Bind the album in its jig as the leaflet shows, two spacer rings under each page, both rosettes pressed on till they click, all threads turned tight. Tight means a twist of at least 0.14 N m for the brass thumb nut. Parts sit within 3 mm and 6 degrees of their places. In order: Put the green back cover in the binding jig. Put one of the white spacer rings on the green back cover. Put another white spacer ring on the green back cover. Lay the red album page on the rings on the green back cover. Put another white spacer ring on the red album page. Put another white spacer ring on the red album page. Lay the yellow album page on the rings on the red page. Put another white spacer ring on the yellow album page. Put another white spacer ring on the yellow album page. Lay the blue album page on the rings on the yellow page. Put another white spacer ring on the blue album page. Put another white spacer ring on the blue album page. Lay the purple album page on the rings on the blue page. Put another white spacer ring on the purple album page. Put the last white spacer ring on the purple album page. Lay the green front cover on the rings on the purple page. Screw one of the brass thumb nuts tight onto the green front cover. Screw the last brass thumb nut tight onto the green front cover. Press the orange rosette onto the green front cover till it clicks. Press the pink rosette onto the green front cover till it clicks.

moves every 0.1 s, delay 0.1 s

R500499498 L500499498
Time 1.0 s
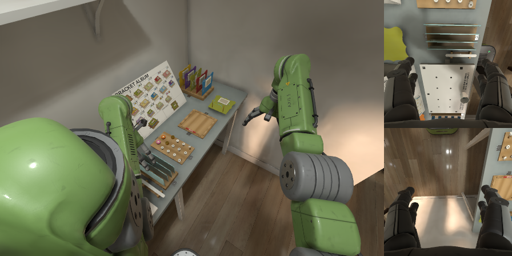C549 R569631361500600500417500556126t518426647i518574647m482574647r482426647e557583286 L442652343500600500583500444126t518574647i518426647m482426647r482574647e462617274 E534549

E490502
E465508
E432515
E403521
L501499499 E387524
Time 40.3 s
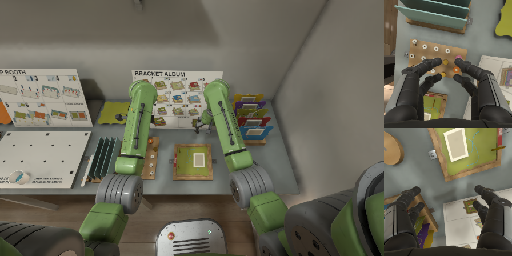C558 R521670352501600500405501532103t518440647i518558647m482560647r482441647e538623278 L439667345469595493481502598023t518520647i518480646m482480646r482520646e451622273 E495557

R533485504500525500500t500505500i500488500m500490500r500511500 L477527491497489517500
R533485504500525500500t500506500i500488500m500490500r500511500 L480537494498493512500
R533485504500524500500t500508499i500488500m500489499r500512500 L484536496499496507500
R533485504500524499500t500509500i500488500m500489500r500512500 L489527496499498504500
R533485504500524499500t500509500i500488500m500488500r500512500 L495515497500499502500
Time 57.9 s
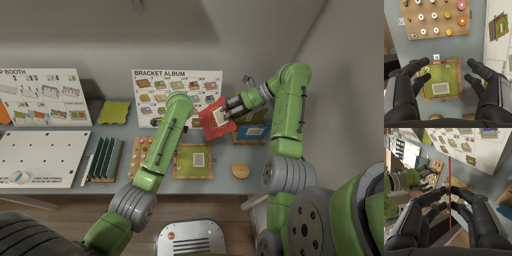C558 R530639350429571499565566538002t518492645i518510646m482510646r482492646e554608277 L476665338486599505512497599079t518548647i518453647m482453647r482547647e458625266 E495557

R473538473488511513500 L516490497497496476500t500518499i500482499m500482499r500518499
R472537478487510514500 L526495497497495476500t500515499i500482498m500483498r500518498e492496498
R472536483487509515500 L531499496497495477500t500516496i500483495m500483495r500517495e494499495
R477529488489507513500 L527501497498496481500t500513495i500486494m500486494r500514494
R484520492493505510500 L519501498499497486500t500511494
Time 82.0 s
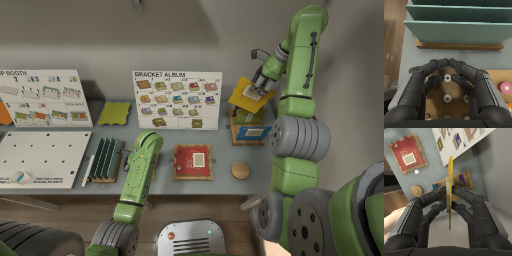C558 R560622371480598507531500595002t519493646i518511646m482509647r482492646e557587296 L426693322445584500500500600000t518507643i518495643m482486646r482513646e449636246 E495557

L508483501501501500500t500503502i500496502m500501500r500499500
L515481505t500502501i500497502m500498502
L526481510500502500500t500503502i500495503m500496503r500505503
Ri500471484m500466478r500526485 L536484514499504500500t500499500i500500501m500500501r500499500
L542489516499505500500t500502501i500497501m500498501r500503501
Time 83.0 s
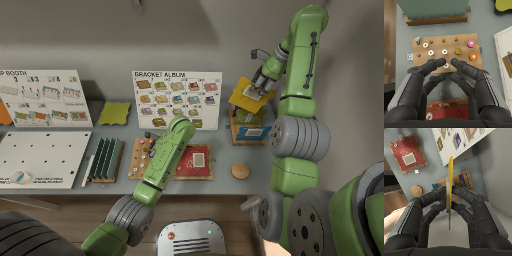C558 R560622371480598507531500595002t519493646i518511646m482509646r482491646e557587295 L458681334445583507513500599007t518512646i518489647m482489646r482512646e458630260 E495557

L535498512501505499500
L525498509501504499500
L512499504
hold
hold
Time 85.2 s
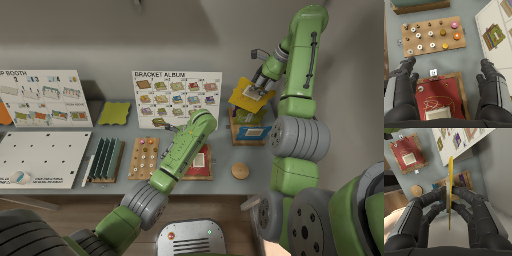C558 R560622371479598507531500595002t519493646i518511646m482509646r482491646e557587295 L474677340447584512521500598126t518573647i518428648m482427648r482572647e466626267 E495557

L486500493500498497500t500491500i500508500m500508500r500492500
L473500487499496493500t500486500i500511500m500511500r500489500
L461501481498495490500t500489500i500511500m500511500r500489500
L454501478499494489500t500493499i500510499m500510499r500490499
L452501476499493489500t500496500i500510500m500510500r500489500e475508473
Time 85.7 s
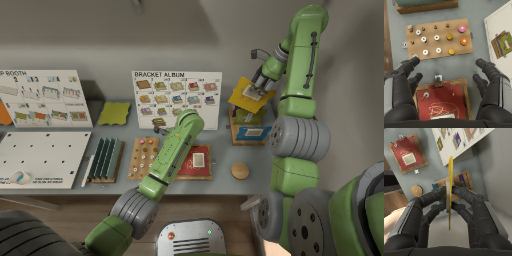C558 R560622370479598507531500595002t519493646i518511646m482509646r482491646e556587295 L464678335454589508516499599106t518560647i518438647m482438647r482562647e459628261 E495557

L453502477498493489500t500496500i500511500m500511500r500489500e480507475
L454506478498494490500t500494500i500512500m500512500r500488499e484505478
L456510479498494491500t500493500i500511496m500511496r500489495e488505479
L461520481499495493500t500492500i500511490m500511490r500488489
L466527483500497495500t500491499i500513485m500512485r500487486
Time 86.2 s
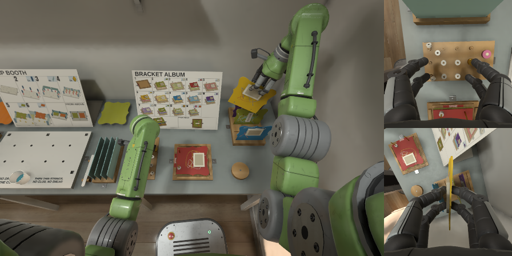C557 R560621371479598507531500595002t519493646i518511646m482509646r482491646e557587296 L438681323475597501503500600077t518551647i518458645m482458645r482541644e448632245 E495557

L474525487500498497500t500491495i500511488m500511488r500489489
L482519490500499498500t500491491i500510493m500511493r500490494
L490511494t500491488i500510498m500510498r500491498
Lt500489489i500505499m500505499r500495499
Lt500490493i500505500m500505500r500495500
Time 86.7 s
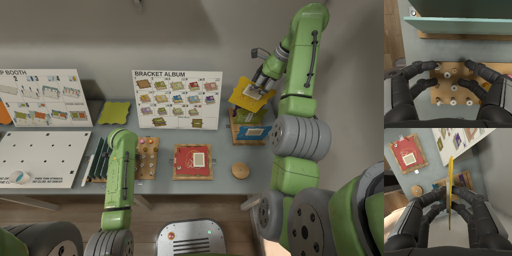C557 R560621371480598507531500595002t519493646i518511646m482509646r482491646e557587296 L428691318480598500500500600046t518536637i518474631m482474631r482525631e447635241 E495557

Lt500492497i500504500m500504500r500496500
Lt500493499
Lt500494500
hold
Lt500501500i500502500m500502500r500498500
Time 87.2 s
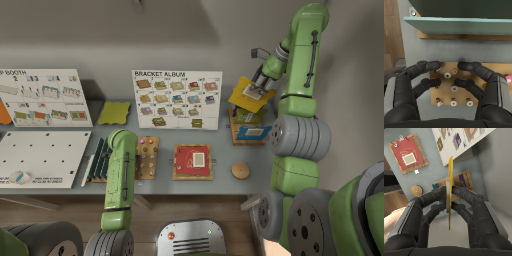C557 R560621371480598507531500595002t519493646i518511646m482509646r482491646e557587296 L428691318479598500501500600027t518523630i518480630m482480630r482520630e447635241 E495557

Rt499524486i501471484m501466478r501526486 Lt500499499i500505498m500505498r500495498
Lt500498500i500499500m500499500r500501500
Li500498501m500498501
Lr500503501
hold
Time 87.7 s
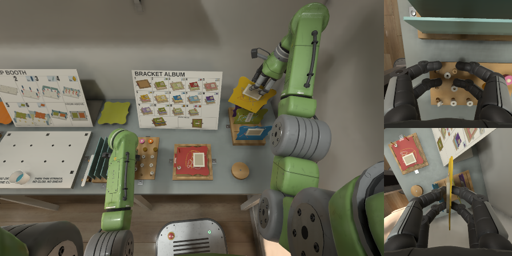C557 R560621371480598507531500595002t518493646i518511646m482509646r482491646e557587296 L428691318479598500500500600023t518520630i518481630m482481630r482519630e447635241 E495557

L500501499
L499504499
L499507499
L499509499
L499509499t500495500i500504500m500504500r500496500
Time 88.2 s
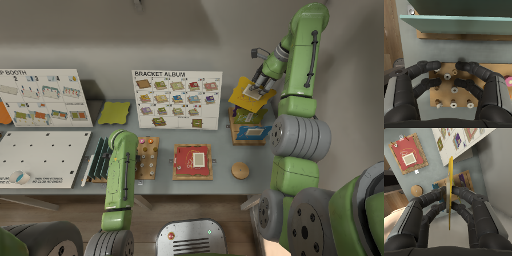C557 R560621371480598507531500595002t518493646i518511646m482509646r482491646e557587296 L427693318479598500500500600023t518520631i518480631m482480631r482520630e447635241 E495557

L499508499t500494500i500505500m500505500r500495500
L499507499i500505500m500506500
L500504498t500497500i500505500m500505500r500495500
Lt500498500
Lt500500499i500503498m500503498r500498500
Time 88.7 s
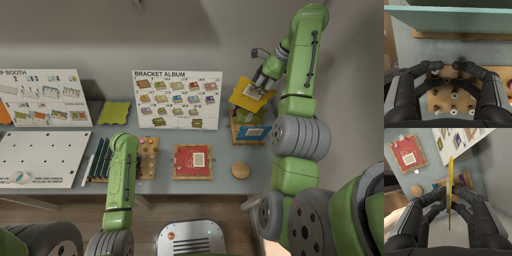C557 R560621371480598507531500595002t518493646i518511646m482509646r482491646e557587296 L427697318479598501500499600012t518514631i518486631m482486631r482515629e447636241 E495557

Lt500498498i500507497m500507497r500495498
Lt500496497i500509495m500510495r500491496
L499498499r500492496
L499492500t500501502i500495502m500500501r500499500
L502484501i500493504r500498500
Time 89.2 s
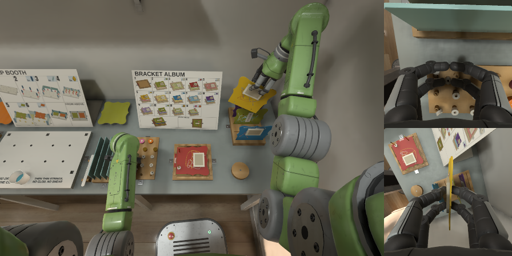C557 R560621371480598507531500595002t518493646i518511646m482509646r482491646e557587296 L427697318479598500501500600000t518510628i518495627m482488630r482513630e447636240 E495557

L511476504
L521473509m500501499
L532477516r500498500
L541484521
L547490524
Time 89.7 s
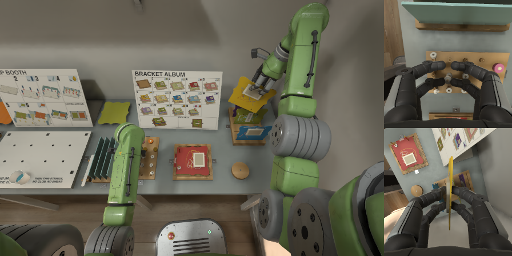C557 R560621371480598507531500595002t518493646i518511646m482509646r482491646e557587296 L436686322479598501501499600008t518512631i518488630m482487631r482513631e448633245 E495557

L550495524
L551497524m500502499
L548497522r500498499
L538497518
L526498512m500502498
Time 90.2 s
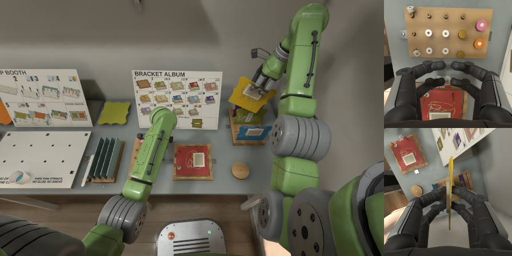C558 R560621371480598507531500595002t518493646i518511646m482509646r482491646e557587295 L462683335478598500500500600008t518512631i518488630m482487631r482512631e454628261 E495557

L512498505
L502499500
Lm500503499r500497498
hold
hold
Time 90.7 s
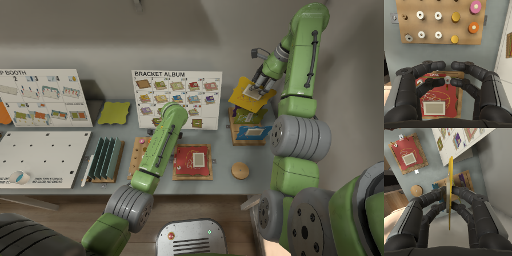C558 R560621370480598507531500595002t518493646i518511646m482509646r482491646e557587295 L469682338479598500500500600008t518512631i518488630m482487630r482512631e457626265 E495557

L500500499500499500500
hold
L504500499m500504498
L512501499
L518502499
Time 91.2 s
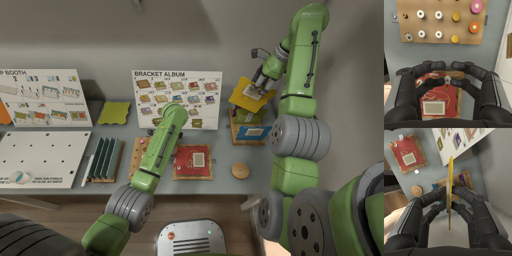C558 R560621371479598507531500595002t518493646i518511646m482509646r482491646e557587295 L470683338479598500500500600008t518512631i518488630m482487631r482512631e457626265 E495557

L519503499m500504498r500497498
L514502499m500505498
hold
L500501499r500496498
L499503499
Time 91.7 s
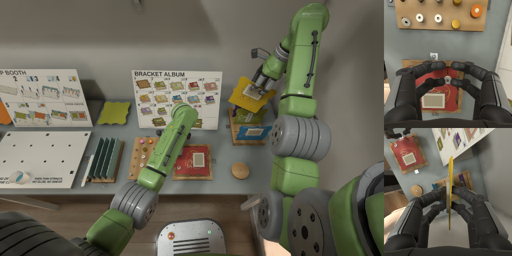C558 R560621371479598507531500595002t518493646i518511646m482509646r482491646e557587295 L478684338479598500500500600008t518512631i518488630m482488631r482513631e460625267 E495557

L499504499
L499505499
L499505499
Lr500494497
Rt500524485r500525487
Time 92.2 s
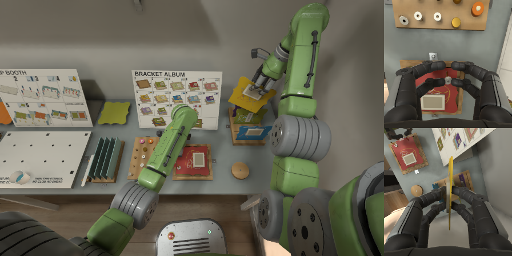C557 R560621371479598507531500595002t518493646i518511646m482509646r482491646e557587296 L478686339479598500500500600008t518512631i518488630m482488630r482514631e460626268 E495557

hold
hold
Lr500494497
hold
hold
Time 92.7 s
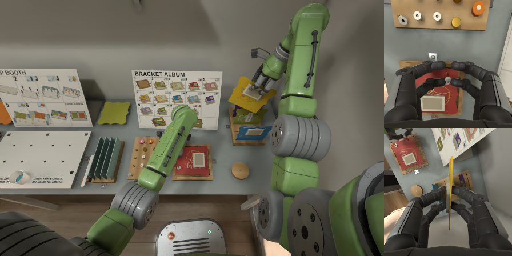C558 R560621371480598507531500595002t518493646i518511646m482509646r482491646e557587295 L478686339479598500500500600008t518512631i518488630m482488630r482513631e460626267 E495557

L499500498503500498500r500493497
L499500498506500496500m500504499
L498501498508500495500r500493496
L498501498509500494500
L498501497510500494500
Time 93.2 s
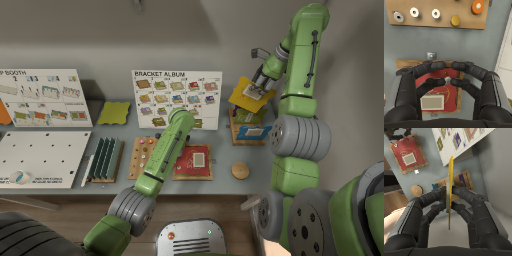C558 R560621370479598507531500595002t518493646i518511646m482509646r482491646e557587295 L478687338485598509499491600008t518512631i518488630m482488631r482513631e457630260 E495557

L498501497510500494500
L499501498510500494500
L499501498510500494500r500493495
L498501498510500494500
L499501498509500494500
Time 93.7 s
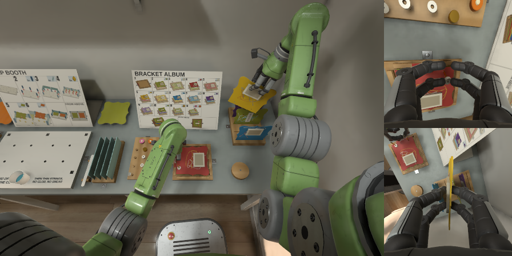C558 R560621371479598507531500595002t518493646i518511646m482509646r482491646e557587296 L478687338495597525498475597008t518512631i518488630m482488631r482512631e453633251 E495557

L499501499508500495500
L499501499506500496500r500493495
L499502498
L500503499
hold
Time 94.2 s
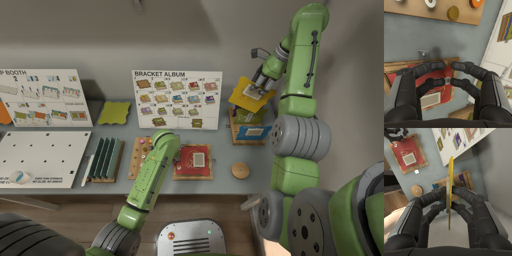C557 R560621371480598507531500595002t518493646i518511646m482509646r482491646e557587296 L478688339502593536495464593008t518512631i518488630m482488631r482512631e450636243 E495557

Lr500492495
hold
hold
L499503500501507500500
L499506501501514500500
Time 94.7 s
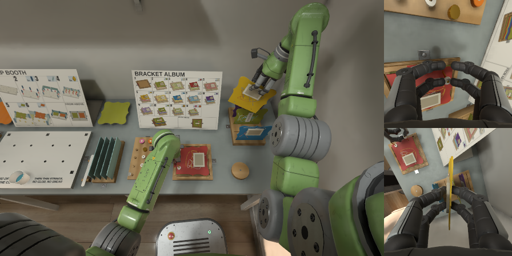C558 R560621371480598507531500595002t518493646i518511646m482509646r482491646e557587296 L478689339503593537496464593008t518512631i518488630m482488631r482512631e450636243 E495557

L499506502500517500500
L499506502500517500500t500503500i500497500m500501498r500495495
L500507502500515500500t500508500i500492500m500495498r500501495
L499506501500512500500m500494499r500503496
L499503500500507499500m500494500r500504498
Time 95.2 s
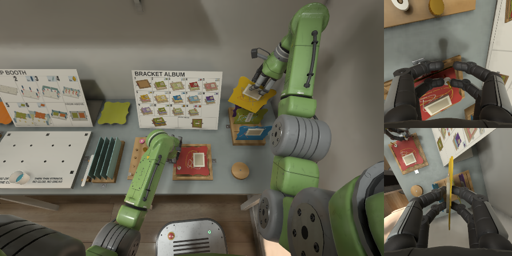C558 R560621371480598507531500595002t518493646i518511646m482509646r482491646e557587296 L478693340513593534524464590018t518517631i518483630m482485629r482513628e449637244 E495557

Lm500496501r500504500
L500499499501501500500r500504503
Lr500504504
L500499499500500500500
L500498499499499500500
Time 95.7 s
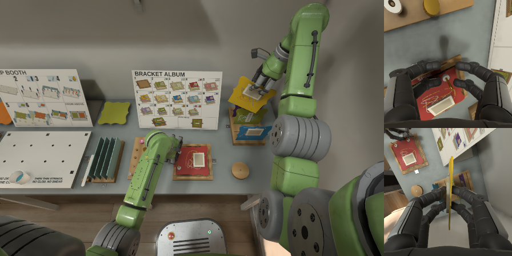C557 R560621371480598507531500595002t518493646i518511646m482509646r482491646e557587296 L478693340515593534528463589024t518520631i518480631m482480630r482519630e449637244 E495557

L500495499496498502500
L500490499492496505500
L499484499489493508500
L499480498486492510500
L500477498485492510500
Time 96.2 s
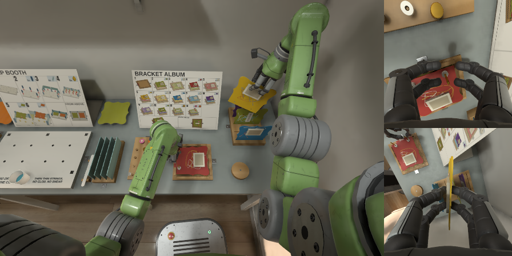C557 R560621371480598507531500595002t518493646i518511646m482509646r482491646e557587296 L478687339503598519522480596024t518520631i518480631m482480630r482520631e453633254 E495557

L500476499486493509500
L499479499489494507500
L499484498492495506500
L499491498
L499497499498499501500
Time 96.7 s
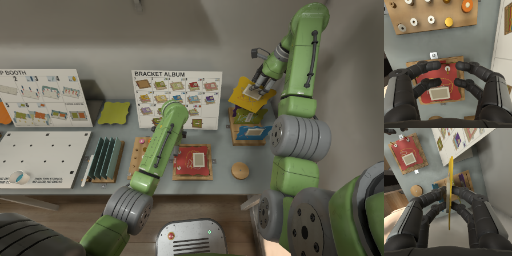C558 R560621370480598507531500595002t518493646i518511646m482509646r482491646e557587295 L477678339490599503514499599024t518520631i518480631m482480630r482520631e457625264 E495557

L499500499499500500500
hold
Lm500499501
L499499499t500510506i500490507m500490507r500510507
Lt500537512i500463514m500463514r500537514
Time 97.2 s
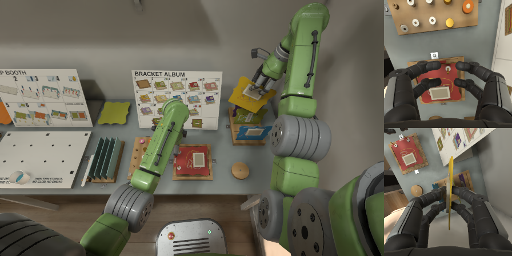C558 R560621371480598507531500595002t518493646i518511646m482509646r482491646e557587295 L477678339489599501514500599025t518521631i518480631m482479631r482520631e458625265 E495557

Lt500559505i500435505m500435505r500565505
Lt500566490i500433491m500433491r500567491
Lt500543485i500457486m500457486
Lt500520489i500479488m500479488r500521488
Li500492494r500508494
